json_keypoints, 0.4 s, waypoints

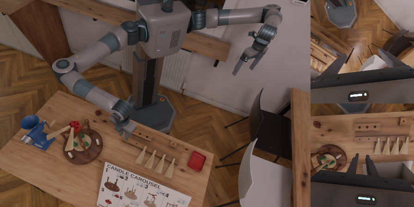R 535 -458 215, -3 2 -100, 86 51 -1, 28. L 500 317 405, 0 0 -100, 0 100 0, 128. Base. Camera 1006 -607 1185, -50 33 -80, 44 89 10
{"right": {"points": [538.1, -460.9, 335.1, 514.4, -470.4, 215.4, 555.7, -445.7, 214.9]}, "left": {"points": [500.1, 317.3, 525.3, 499.7, 391.3, 405.3, 499.7, 243.3, 405.4]}, "base": [0.0, 0.0, 0.000]}

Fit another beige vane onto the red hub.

{"right": {"points": [590.7, -351.9, 199.5, 569.1, -363.8, 79.7, 605.2, -332.0, 79.7]}, "left": {"points": [500.1, 317.8, 525.2, 499.8, 391.5, 405.0, 499.8, 243.5, 405.3]}, "base": [0.0, 0.1, 0.000]}
